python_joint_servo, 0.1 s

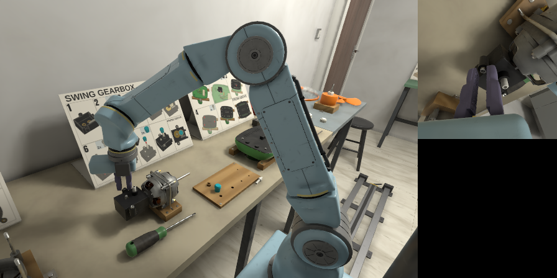R joints -19 25 11 103 -23 62 -129, 490 220 92, 0 0 -100, -57 -82 0, 13. Torso joints 365. Base. Camera 16 458 509, 57 -67 -47, -73 -68 7
arm.servo_j([-0.328, 0.431, 0.195, 1.798, -0.395, 1.078, -2.258])
arm.gripper.move(0.013)
torso.move(0.365)
base.move(0.000, 0.000, 0.000)

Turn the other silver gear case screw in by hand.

arm.servo_j([-0.315, 0.439, 0.212, 1.800, -0.402, 1.069, -2.321])
